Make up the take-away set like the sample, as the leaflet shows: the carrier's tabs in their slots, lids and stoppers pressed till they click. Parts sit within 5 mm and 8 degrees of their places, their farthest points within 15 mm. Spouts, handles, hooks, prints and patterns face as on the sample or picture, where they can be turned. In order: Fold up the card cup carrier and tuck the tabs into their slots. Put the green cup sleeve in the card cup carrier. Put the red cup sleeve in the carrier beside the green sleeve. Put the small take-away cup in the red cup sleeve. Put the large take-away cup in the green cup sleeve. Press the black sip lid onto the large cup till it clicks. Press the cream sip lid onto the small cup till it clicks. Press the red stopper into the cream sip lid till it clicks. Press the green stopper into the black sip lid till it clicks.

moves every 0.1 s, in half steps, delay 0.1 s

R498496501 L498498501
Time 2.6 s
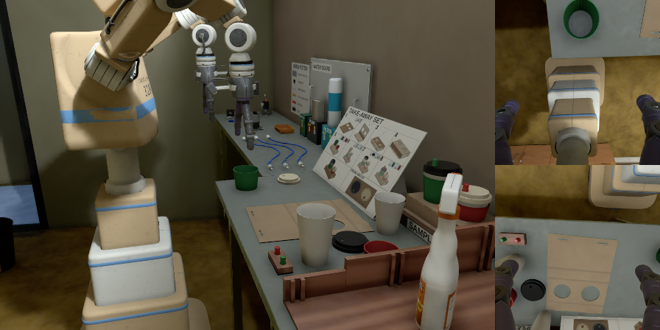C519 R499564494500600500476500597126t500426646i500574647e468478451 L469562567500600500524500403126t500575646i500426647e450482616

B501495501
B503484503
B506469506
B509455508
R500502492 L500498492 B511446510
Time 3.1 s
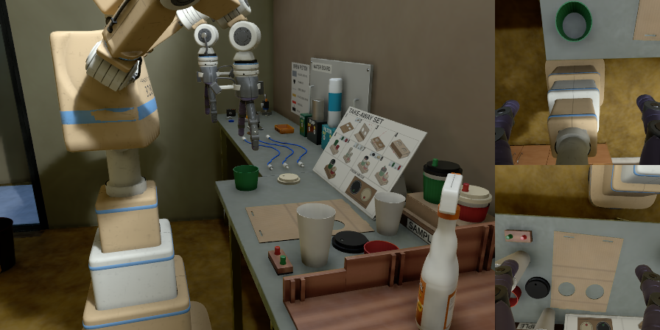C519 R504564485500600500474500597126t500426646i500574647e475478442 L473562558500600500526500403126t500575646i500426647e454482606

B512442511
B511444510
B509453508
B507465506
B504480504
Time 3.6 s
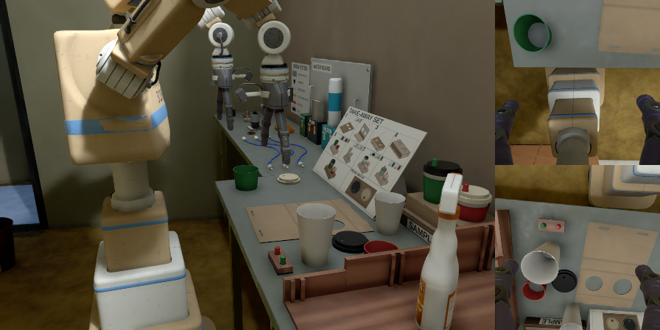C519 R518564464500600500471500596126t500426646i500574647e490478421 L485562536500600500529500404126t500575646i500426647e463481586

B503490502
B507486502
B514473505
B521460507
B525452509
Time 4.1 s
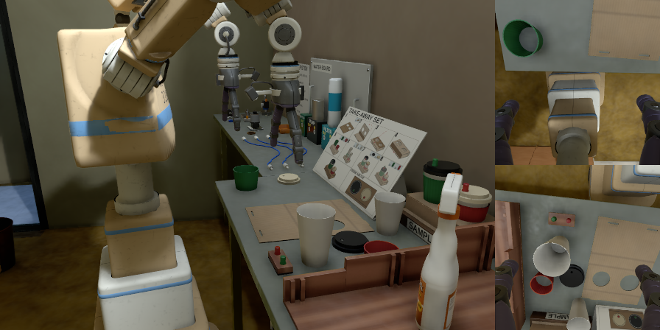C519 R527564458500600500470500595126t500426646i500574647e500478413 L493562529500600500530500405126t500575646i500426647e471482576

B528447509
B528446510
B526451509
B522458508
B516468505
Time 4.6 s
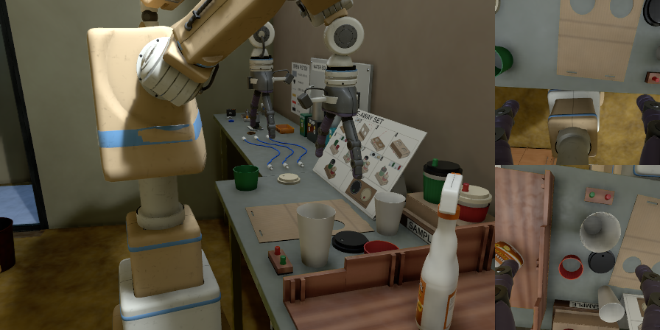C519 R548564441500600500467500594126t500426646i500574647e520478398 L512562511500600500533500406126t500575646i500426647e486481561

B508484503
hold
R492494506
hold
hold
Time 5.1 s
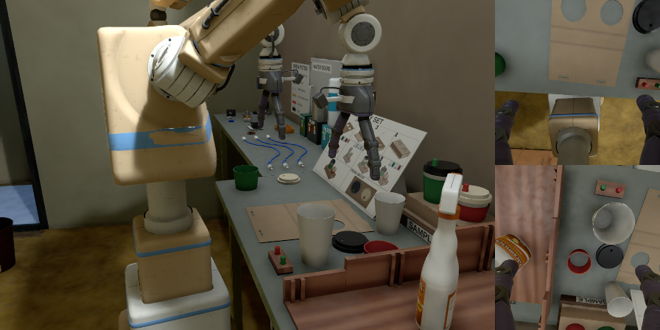C519 R553564438500600500466500594126t500426646i500574647e528478393 L516562508500600500534500406126t500575646i500426647e493481555

hold
hold
hold
R495496503
R498502501e496496507 L498504501
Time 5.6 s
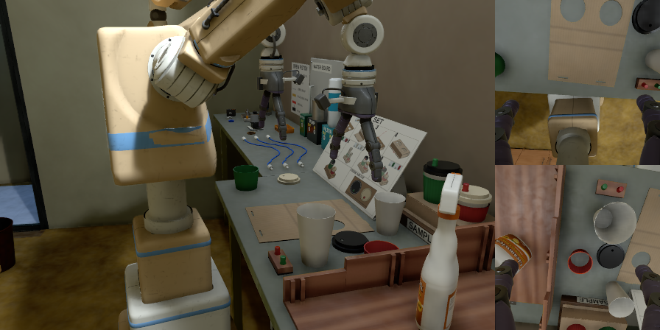C519 R554564437500600500466500594126t500426646i500574647e528478392 L517562507500600500534500406126t500575646i500426647e493481555

R498518499e488492515 L498518499e503526497
R498534501e484500521 L498536501e507544498
R496544501e486512521 L495546503e506552500
R498542501e487518517 L495544503e506552500
R498530501e486516515 L496530501e502542499
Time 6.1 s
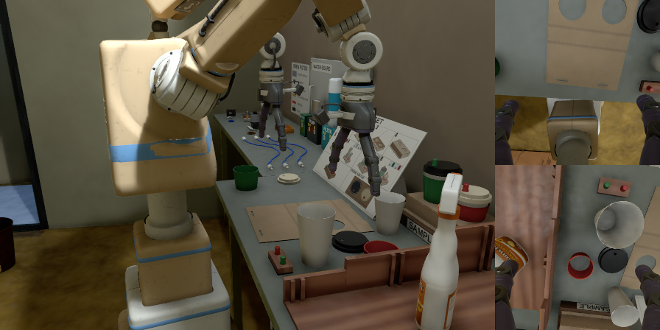C519 R554573437500600500466500594126t500426646i500574647e524479396 L517571507500600500534500406126t500575646i500426647e494491555

R498514501e488506513 L498514501e502526499
R496500501e495498509
hold
L496500501
hold
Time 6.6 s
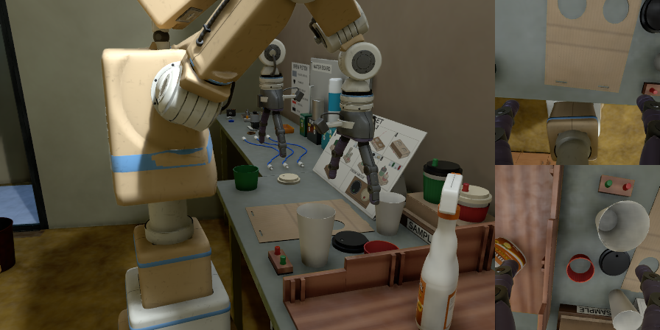C519 R554575437500600500466500594126t500426646i500574647e522479398 L517573507500600500534500406126t500575646i500426647e494494555

hold
hold
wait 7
R501490490502506499500t500504500i500496500e501510482 L500498506495490503500t500496500i500505500e501500513
R507482475505516495500t500512500i500488500e492520459 L503500513488478507500t500488500i500512500e499498533
R512470449512532493500e470528426 L506500524477458517500t500488500i500512500e498500568
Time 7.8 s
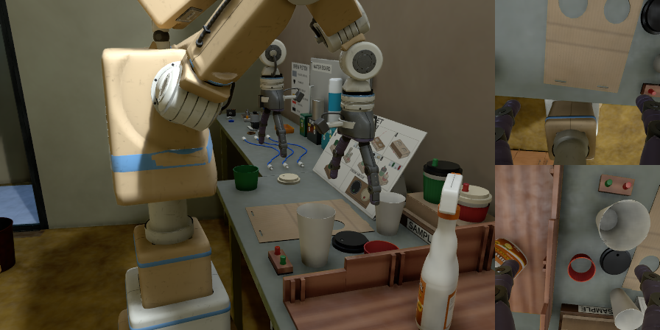C519 R555574435501600502471498596122t500430646i500569647e521481393 L517574508497600496541497409122t500570646i500431647e494494558

R511462428519544493500t500510500i500489500 L509502536469440525500t500490500i500511500e499516595
R503466420531554494500t500507500i500490500 L511502542463424536500t500493500i500511500e503544611
R494480428540556498500t500506500i500489500e428590383 L513504545464420542500t500495500i500511500
R486496459540544505500t500505500i500489500 L510504538471432540500t500495500i500511500
R484506490533530507500t500506500i500489500 L509504529479450534500t500494500i500511500
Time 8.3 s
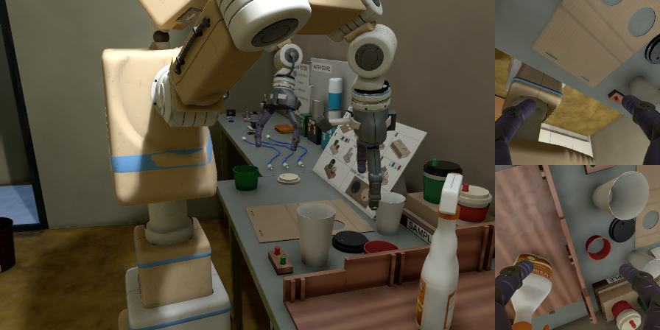C519 R556568419509595528513471595092t500444646i500552647e505500366 L520575517481590461587497451091t500557646i500449647e494505584

R484510504531522508500t500507500i500489496e482582458 L507504527483458531500t500493500i500511500
R483512518534518511500t500508499i500489491e488584468 L507504527484456535500t500492500i500511500
R478514552543510516500t500508500i500489487e493574480 L508504533481444547500t500492500i500512500
R473516586547502519500t500508496i500496493e503558490 L509506542480432561500t500492500i500510500
R470508606542490520500t500508494i500497494 L512508549478428573500t500492500i500505500
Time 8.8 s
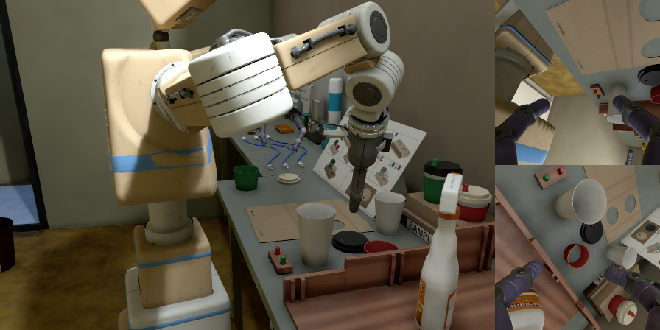C519 R552572429504581558529443577064t500455646i500535636e502519358 L523576524474573437596528493064t500545646i500465647e492519596

R469498614535480518500t500508491 L514508547479430577500t500492500i500503500
R468490612524472513500t500505493e595608546 L513508543481436580500t500490500
R463482608514468510500t500503495e606590570 L511508542482440582500t500495499i500512498e486550521
R453474607501460504500t500502496e614548591 L509506544483444587500t500495500i500501500e485542517
R448472602490456499500t500502496e613500603 L509506544483446587500t500493499i500509498e485546519
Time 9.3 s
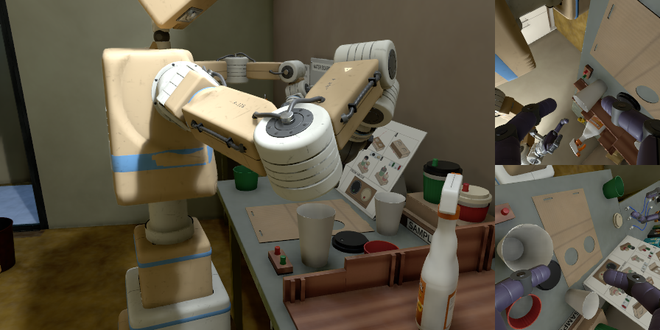C519 R542569458478569569518433572054t500464635i500534633e525539371 L527577535476541412544585528045t500535646i500473646e487534604

R452474578477458492500t500502502i500495499e594446596 L509506538485456579500t500498500i500495500e487540509
R458478555468462487500t500499502i500500499e573408590 L506506533485464571500i500496500e490536508
R468478535460468479500t500501499e555378589 L504504530485466571500e488536505
R485478510450476472500i500502500e529354591 L505504535483464578500e481542509
R501474488443486464500t500501497e501338587 L507504537480464588500e478544511
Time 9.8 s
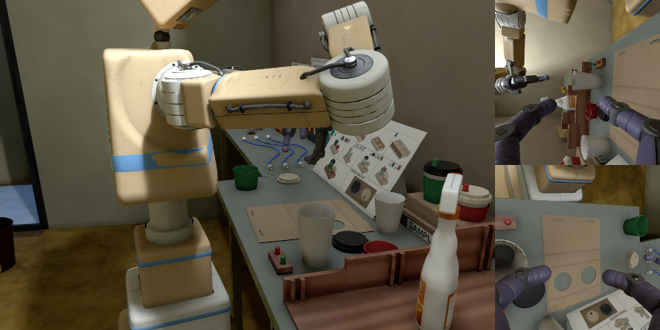C519 R534565470472589536485459590051t500466634i500533632e542515394 L531579544490516402470594518047t500532646i500469646e483544607

R519470468444498460500e472344575 L508508539477466593500e469548514
R527466460453504460500e455368560 L509506538475468595500e463552515
R527470462465508470500e457404544 L508504539472468598500e457558515
R516478473480506482500e470444527 L508504539470470597500e449560513
R507488488492504492500e486474515 L509506538467472599500e444562510
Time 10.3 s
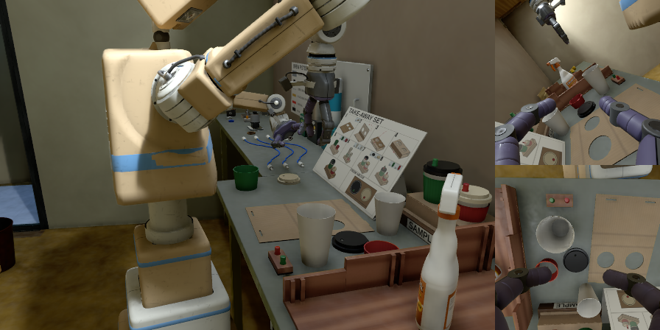C519 R540559461498600501481499598052t500466632i500534633e533486407 L534580555515494401409538484047t500532646i500468646e472558611

L509504536465476592500e441562505
L509504536464478588500e440558498
L508502531467480576500e445552496
L505498520475486553500e460536493
L501498511485492531500e479520494
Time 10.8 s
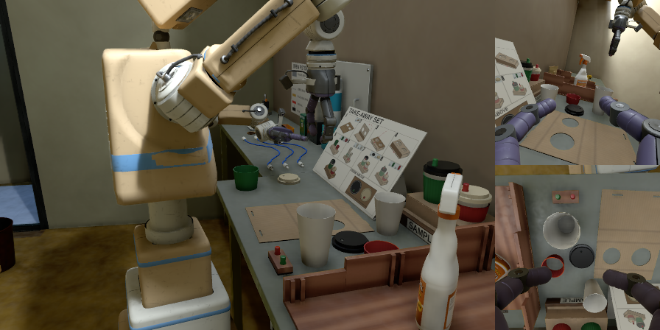C519 R540558461500600500482500598052t500466632i500534633e532485407 L537582563539487409412466467047t500532646i500468646e458572612

L501496504492496514500e493508496
R499498498
hold
hold
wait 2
R497498497 L495496495
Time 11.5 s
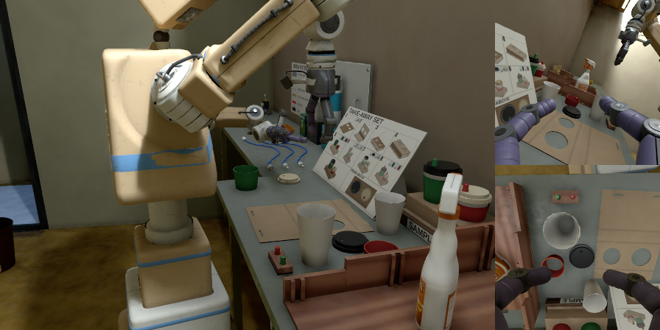C519 R540558461500600500482500598052t500466632i500534633e532485407 L538582564542486410415459467047t500532646i500468646e456573611

R495498497 L496494493
L495494495
R497496497
hold
hold
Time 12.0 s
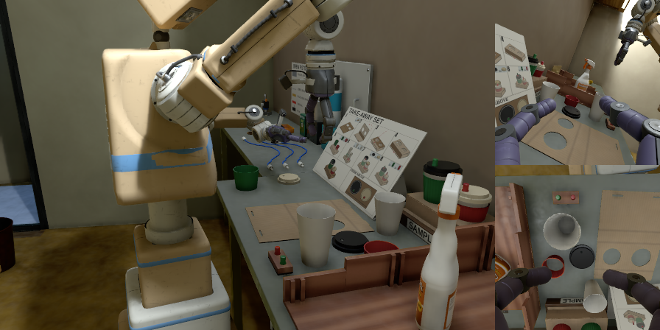C519 R540558461500600500482500598052t500466632i500534633e532485407 L537581564541486410415459467047t500532646i500468646e455574611

R500506506
R502518515e505498520
R507536529e507496535
R511550542e516504550
R515564554e528522564
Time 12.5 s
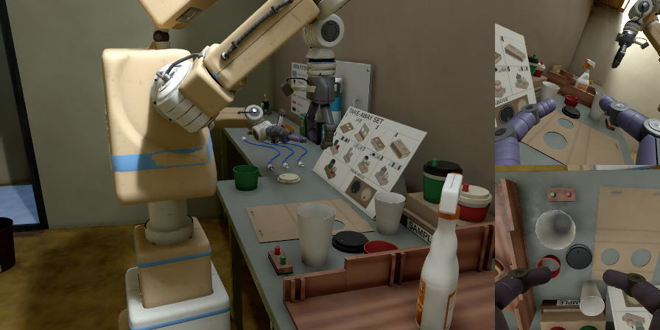C519 R541563465500600500482500598052t500466632i500534633e533485410 L537581564541486410415459467047t500532646i500468646e456574611

R518572563 L499496498
R520578565
R518578565
R518578565501500498500
R518576565
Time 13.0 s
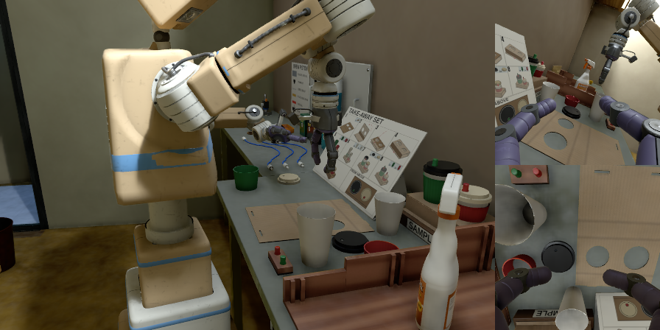C519 R547585483499600499482501598052t500466632i500534633e542496433 L538581564541486410415459467047t500532646i500468646e455574611

R518578565
R518578565
R520578563e500558577
R520576563e492556577
R517568559
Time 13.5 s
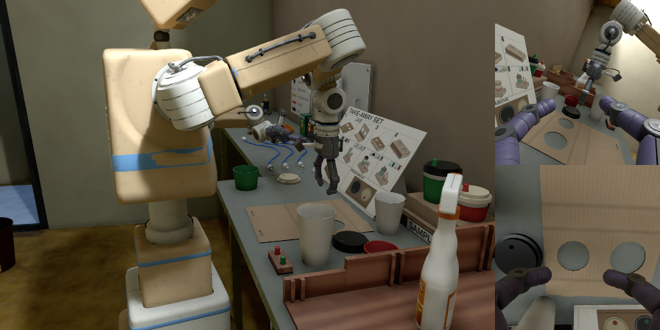C519 R552605500499600499482501598052t500466632i500534633e543510452 L538581564542486410415459467047t500532646i500468646e455574611

R513562551
R509542536
R504526522
R502510509
hold
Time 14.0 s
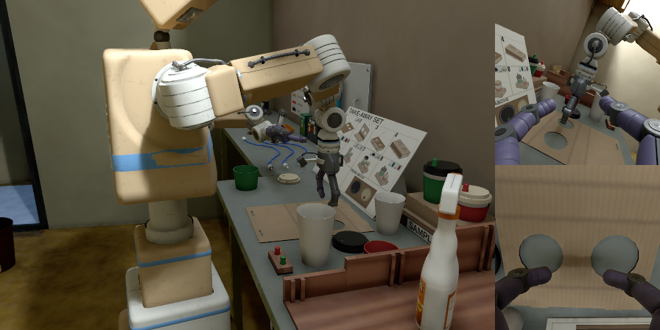C519 R555616509500600499482500598052t500466632i500534633e540519463 L538581564541486410415459467047t500532646i500468646e455574611

hold
hold
R499498498
R499500498
R499508496
R499518496
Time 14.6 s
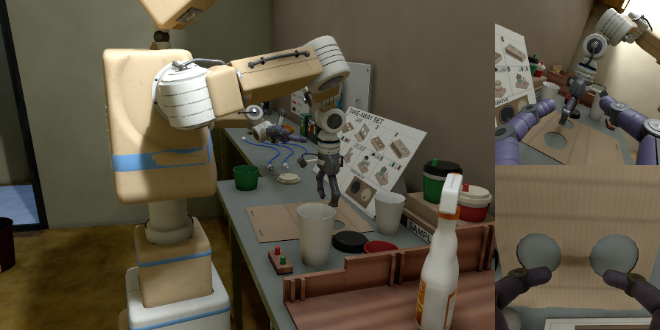C519 R555616509500600500482500598052t500466632i500534633e540520463 L538581564541486410415459467047t500532646i500468646e455574611

R499534496
R499544496
R499540498
R499530496
R499520498
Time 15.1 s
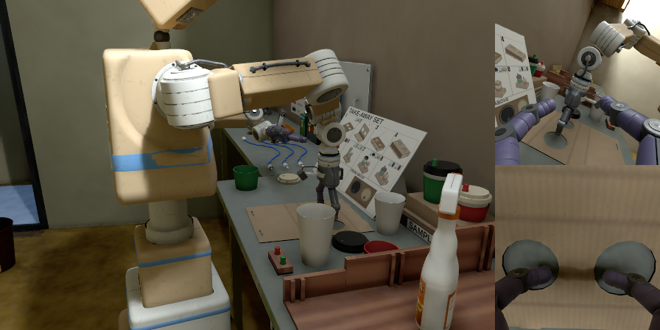C519 R555626509500600500482500598052t500466632i500534633e540527464 L538581564541486410415459467047t500532646i500468646e455574611

R497514497t500506498i500494498
R497512497t500512498i500488498
R497514497i500488499
Rt500508500i500494500
Rt500501501i500500501
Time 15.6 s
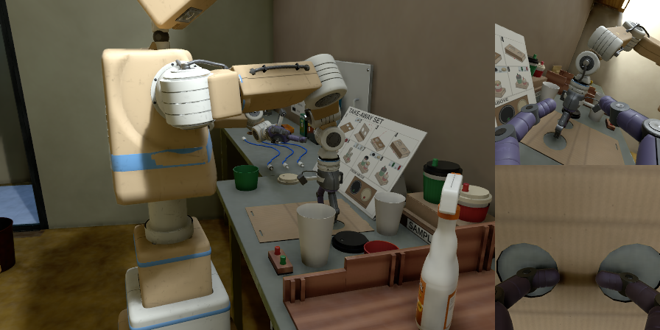C519 R555628509500600500482500598035t500475629i500526629e540528464 L537581564541486410415459467047t500532646i500468646e456574611

Rt500504499i500496499
Rt500507498i500491497
Rt500508498i500487497
hold
R497506497i500488497 Lt500494500i500505500
R497498497501498496500 Lt500488500i500511500
R496486499502498492500 Lt500488500i500511500
R494470500504498486500 L499500496499498504500t500499500i500501500
R492452498505498481500t500507497i500489496 L498502491496498507500t500493498i500510497
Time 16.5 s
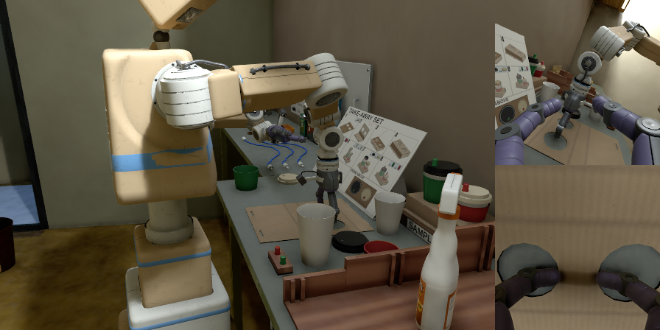C519 R555627509503600500481501598035t500475630i500526630e540527464 L538581564541486410415459467029t500522646i500476646e456574611

R489438495508500471500t500504498i500493498 L501508488492496514500t500497500i500504500
R485430496507498465500i500494498 L505516483488494522500i500504501
R480426497508496463500 L507522481484492529500i500500501
R479430501508492463500 L510524480483490533500t500490496i500514495
R481446507508484471500t500505498i500492497 L510524480482490535500t500500501i500501500
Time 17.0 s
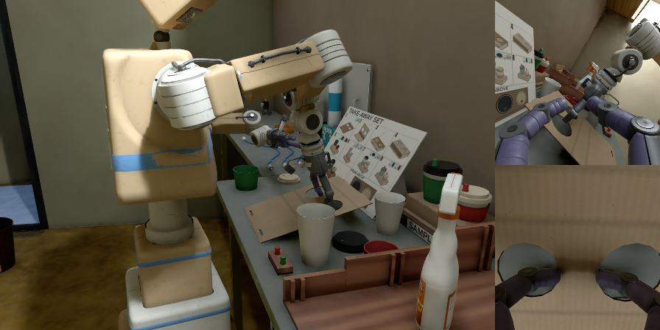C519 R553610509531595507479500598034t500475630i500526630e540513461 L539586561548485414426441468020t500518646i500481646e452581606

R486464515505472481500t500506498i500491497 L510524480482490535500t500502501
R493482517503468490500t500503499i500494498 L511524482483490533500
R497494518501468496500 L512524480483490533500
R499500512501476498500 L509522482484490529500
R500502508500484500500t500504498 L507520483484490527500
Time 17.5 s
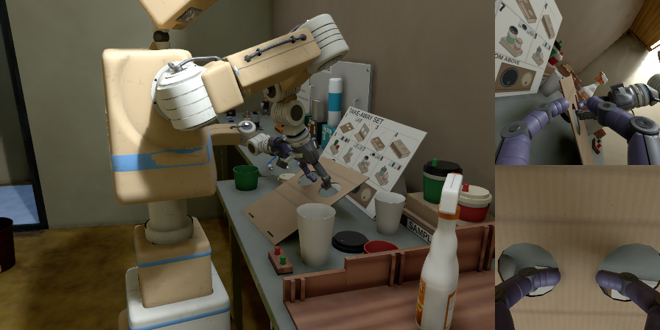C519 R551604514539590519456500590034t500475630i500526630e539509460 L543593557559489420450418474019t500518646i500483646e448589597

R497500503500492500500 L504512486488494520500
L503506490493496512500
L501502496498498506500
hold
hold
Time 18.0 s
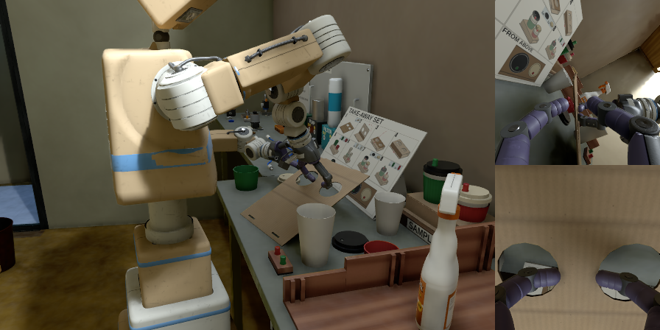C519 R550605515539590521451500587034t500475630i500526630e539510460 L544596555564491424462410479019t500518646i500482646e447592594

hold
L507498489500500500500
L516500479499498502500
L523498469
L526496464t500495500i500504500
L526496466500500500500
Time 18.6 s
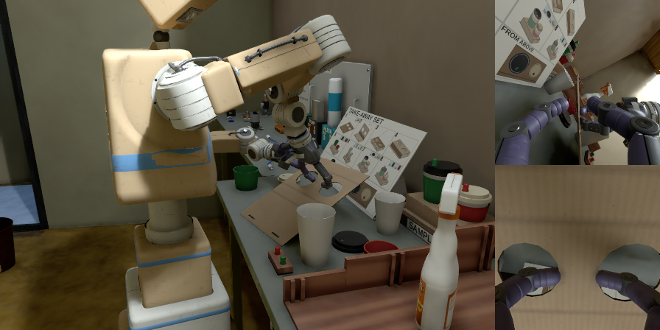C519 R550605515538590521452500587034t500475630i500526630e539510460 L548596551564491424463410479019t500518646i500482646e450592591

L519496474t500495500i500504500
L508496486t500495500i500505500
Lt500495500
Lt500495500i500505500
Lt500495500i500505500
